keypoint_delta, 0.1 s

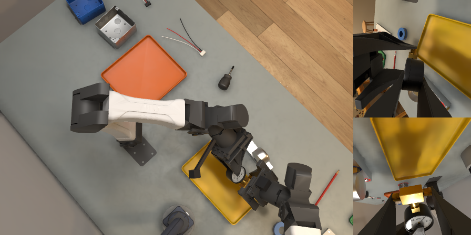R 203 1067 42, -62 68 40, -59 -6 -81, 59. L 159 1024 78, 58 65 -50, -49 76 42, 27. Camera 1970, 0 98 22, 100 0 0

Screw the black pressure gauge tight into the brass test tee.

R500500500494500491506501507 L500500500516490506483511494
